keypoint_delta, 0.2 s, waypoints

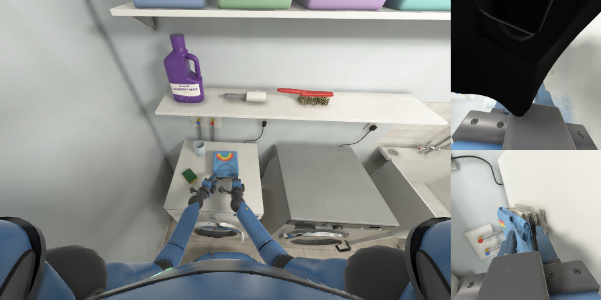R 62 839 461, 0 44 90, 0 90 -44, 37. L -64 839 457, 37 41 83, 0 90 -44, 37. Base. Camera 912, 0 77 63, 100 0 0

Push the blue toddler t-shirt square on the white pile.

R500500507500498501500499501 L499499509 B500500500
